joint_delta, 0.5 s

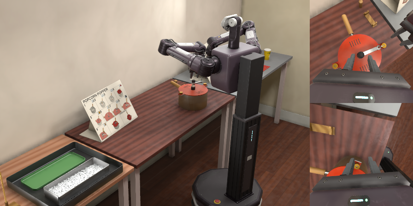R joints 118 43 -125 115 -67 12 39, 438 -193 964, 0 0 -100, -87 -49 0, 42. L joints 108 23 -100 125 -71 -15 -14, 419 -10 1020, 41 -21 -89, -42 -91 2, 40. Torso joints 748. Base. Camera -1632 1949 2146, 71 -55 -43, -61 -79 0

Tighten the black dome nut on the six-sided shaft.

R499499499499501499500500 L602502495524505650664500 T501 B500500500
